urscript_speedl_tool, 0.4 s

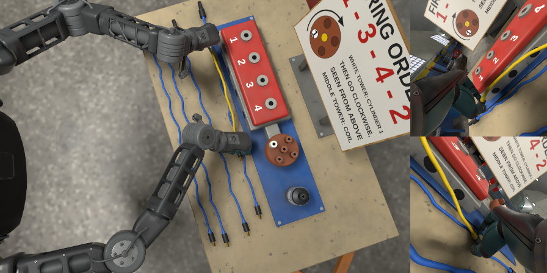R 118 1086 118, 16 94 -30, 97 -10 23, 16, tips 15 25 125, 15 70 126, 7 44 74, -10 40 66. L 7 1000 458, -5 93 37, -93 8 -35, 4, tips 18 -34 124, 16 -60 125, 7 -45 62, -10 -44 56. Base. Camera 1956, 0 99 15, 100 0 0

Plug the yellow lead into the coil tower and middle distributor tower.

speedl(in_tool([0.000, 0.000, 0.000, 0.00, 0.00, 0.00]), a=5) # right
rq_move(233) # right
set_thumb([0.000, 0.015, 0.000]) # right
set_index([0.000, -0.010, 0.000]) # right
set_middle([0.000, 0.000, 0.000]) # right
set_ring([0.000, 0.000, 0.000]) # right
speedl(in_tool([0.000, 0.000, 0.000, 0.00, 0.00, 0.00]), a=5) # left
rq_move(255) # left
set_thumb([0.000, 0.000, 0.000]) # left
set_index([0.000, 0.000, 0.000]) # left
set_middle([0.000, 0.000, 0.000]) # left
set_ring([0.000, 0.000, 0.000]) # left
set_base([0.000, 0.000, 0.000])
